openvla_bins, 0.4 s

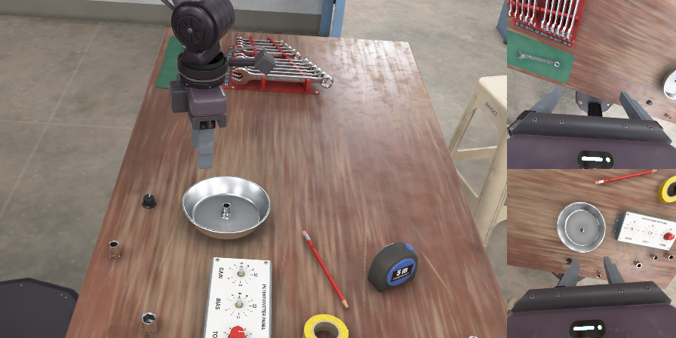R -78 -29 966, -6 80 60, 25 59 -77, 46. L -112 -304 1254, -5 80 60, 25 60 -77, 110. Camera 738, 5 -80 -60

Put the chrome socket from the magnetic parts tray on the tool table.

148 152 174 128 128 128 106 128 128 128 128 128 128 255
